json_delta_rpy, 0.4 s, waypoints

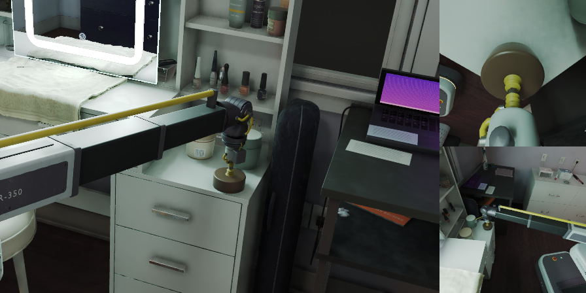R 512 807 35, 0 0 -100, 76 65 0, 0. Camera 541 -624 811, -4 90 -44, 99 9 9

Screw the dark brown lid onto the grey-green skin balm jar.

{"arm": {"position": {"x": 4.1, "y": 14.0, "z": 108.1}, "rotation": {"roll": 0.0, "pitch": 0.0, "yaw": 19.6}}}
